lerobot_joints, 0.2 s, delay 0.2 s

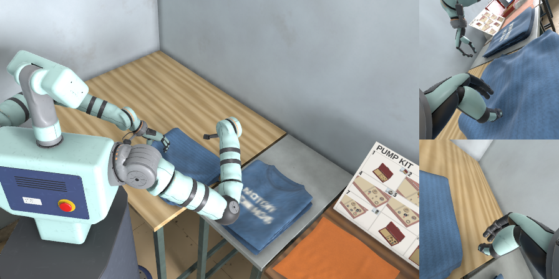R joints 1 54 18 113 77 -87 36, 432 -462 122, 4 0 -100, 100 -3 4, 14, tips 12 26 105, 17 53 105, 3 52 105. L joints 90 12 -95 82 75 -28 30, 404 -202 71, 3 -13 -99, -19 97 -14, 33, tips 12 -16 104, 18 -62 105, 4 -61 105. Torso joints 261. Base. Camera -645 -475 1174, 72 5 -69, 11 -99 5
{"right_j1.pos": 0.9, "right_j2.pos": 53.5, "right_j3.pos": 18.1, "right_j4.pos": 112.7, "right_j5.pos": 77.1, "right_j6.pos": -87.3, "right_j7.pos": 35.7, "right_grip.pos": 17, "right_thumb_x.pos": 12.4, "right_thumb_y.pos": 25.8, "right_thumb_z.pos": 104.5, "right_index_x.pos": 17.4, "right_index_y.pos": 52.5, "right_index_z.pos": 105.1, "right_middle_x.pos": 3.2, "right_middle_y.pos": 52.4, "right_middle_z.pos": 105.0, "left_j1.pos": 90.2, "left_j2.pos": 12.3, "left_j3.pos": -95.0, "left_j4.pos": 82.0, "left_j5.pos": 74.6, "left_j6.pos": -28.0, "left_j7.pos": 30.5, "left_grip.pos": 41, "left_thumb_x.pos": 12.4, "left_thumb_y.pos": -15.8, "left_thumb_z.pos": 104.3, "left_index_x.pos": 17.6, "left_index_y.pos": -61.7, "left_index_z.pos": 105.3, "left_middle_x.pos": 3.7, "left_middle_y.pos": -60.8, "left_middle_z.pos": 105.5, "t1.pos": 261.0, "forward.pos": 0.0, "left.pos": 0.0, "turn_left.pos": 0.0}

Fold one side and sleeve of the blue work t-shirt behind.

{"right_j1.pos": 0.9, "right_j2.pos": 53.5, "right_j3.pos": 18.1, "right_j4.pos": 112.6, "right_j5.pos": 77.0, "right_j6.pos": -87.3, "right_j7.pos": 35.7, "right_grip.pos": 18, "right_thumb_x.pos": 13.0, "right_thumb_y.pos": 26.3, "right_thumb_z.pos": 104.6, "right_index_x.pos": 17.7, "right_index_y.pos": 52.2, "right_index_z.pos": 104.8, "right_middle_x.pos": 3.1, "right_middle_y.pos": 52.6, "right_middle_z.pos": 105.1, "left_j1.pos": 95.8, "left_j2.pos": 21.4, "left_j3.pos": -91.1, "left_j4.pos": 99.3, "left_j5.pos": 71.2, "left_j6.pos": -39.5, "left_j7.pos": 48.3, "left_grip.pos": 39, "left_thumb_x.pos": 12.3, "left_thumb_y.pos": -17.4, "left_thumb_z.pos": 104.1, "left_index_x.pos": 17.3, "left_index_y.pos": -61.4, "left_index_z.pos": 105.3, "left_middle_x.pos": 3.7, "left_middle_y.pos": -60.9, "left_middle_z.pos": 105.4, "t1.pos": 261.0, "forward.pos": -0.2, "left.pos": -0.1, "turn_left.pos": 0.0}
